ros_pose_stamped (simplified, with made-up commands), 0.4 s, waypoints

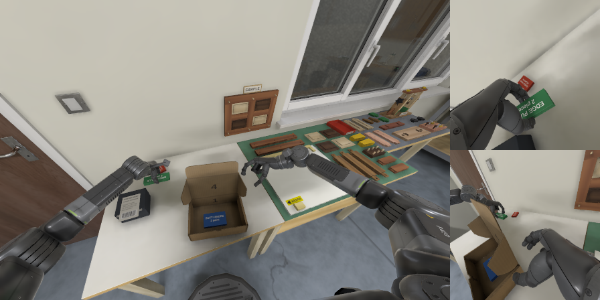R 461 -185 171, -37 65 -67, 88 48 -1, 61, tips 15 9 124, 24 85 125, 6 85 125, -10 40 66, -21 39 60. L 592 256 93, 1 0 -100, -99 -16 -1, 37, tips 15 -19 124, 23 -71 126, 7 -71 125, -10 -42 56, -22 -42 51. Base. Camera 76 -13 708, 73 -11 -67, -15 -99 0
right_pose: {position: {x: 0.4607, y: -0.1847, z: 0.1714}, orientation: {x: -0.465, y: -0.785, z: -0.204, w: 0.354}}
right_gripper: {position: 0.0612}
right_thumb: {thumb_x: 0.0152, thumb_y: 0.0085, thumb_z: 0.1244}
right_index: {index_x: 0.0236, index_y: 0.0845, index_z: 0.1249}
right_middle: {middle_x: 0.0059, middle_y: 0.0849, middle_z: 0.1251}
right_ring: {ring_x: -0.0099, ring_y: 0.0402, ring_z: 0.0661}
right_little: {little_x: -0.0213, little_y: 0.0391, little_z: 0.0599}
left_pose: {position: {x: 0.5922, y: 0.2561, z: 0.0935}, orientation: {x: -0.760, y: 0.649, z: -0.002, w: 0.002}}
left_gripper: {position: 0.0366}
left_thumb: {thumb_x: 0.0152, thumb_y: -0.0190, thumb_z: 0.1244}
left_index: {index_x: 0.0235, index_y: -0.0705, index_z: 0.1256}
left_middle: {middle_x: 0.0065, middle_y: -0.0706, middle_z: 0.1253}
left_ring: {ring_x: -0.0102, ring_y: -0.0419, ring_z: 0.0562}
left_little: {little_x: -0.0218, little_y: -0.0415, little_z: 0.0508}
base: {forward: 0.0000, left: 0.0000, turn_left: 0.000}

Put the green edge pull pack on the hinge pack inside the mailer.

right_pose: {position: {x: 0.4608, y: -0.1849, z: 0.1712}, orientation: {x: -0.465, y: -0.785, z: -0.204, w: 0.354}}
right_gripper: {position: 0.0611}
right_thumb: {thumb_x: 0.0157, thumb_y: 0.0081, thumb_z: 0.1244}
right_middle: {middle_x: 0.0059, middle_y: 0.0848, middle_z: 0.1250}
right_ring: {ring_x: -0.0099, ring_y: 0.0401, ring_z: 0.0660}
right_little: {little_x: -0.0211, little_y: 0.0391, little_z: 0.0600}
left_pose: {position: {x: 0.5157, y: 0.2359, z: 0.1287}, orientation: {x: -0.749, y: 0.662, z: -0.003, w: -0.001}}
left_gripper: {position: 0.0216}
left_thumb: {thumb_x: 0.0161, thumb_y: -0.0329, thumb_z: 0.1219}
left_index: {index_x: 0.0226, index_y: -0.0632, index_z: 0.1242}
left_middle: {middle_x: 0.0063, middle_y: -0.0633, middle_z: 0.1231}
left_ring: {ring_x: -0.0106, ring_y: -0.0422, ring_z: 0.0558}
left_little: {little_x: -0.0215, little_y: -0.0415, little_z: 0.0507}
